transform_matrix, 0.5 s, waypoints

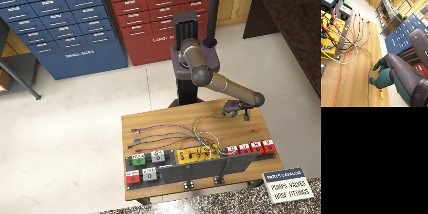R 404 170 156, -1 0 -100, -44 -90 0, 11, tips 15 28 125, 15 66 126, 7 43 74, -10 40 66, -21 39 59. Base. Camera 1012 -174 1408, -51 -4 -86, 12 99 -12
matrix: 0.900 -0.436 -0.006 0.404 -0.436 -0.900 0.002 0.170 -0.006 0.001 -1.000 0.156; gripper: 0.011; thumb: 0.015 0.028 0.125; index: 0.015 0.066 0.126; middle: 0.007 0.043 0.074; ring: -0.010 0.040 0.066; little: -0.021 0.039 0.059
base: 0.000 0.000 0.000

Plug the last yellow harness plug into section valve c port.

matrix: 0.389 -0.904 -0.176 0.318 -0.818 -0.427 0.385 0.211 -0.423 -0.006 -0.906 0.126
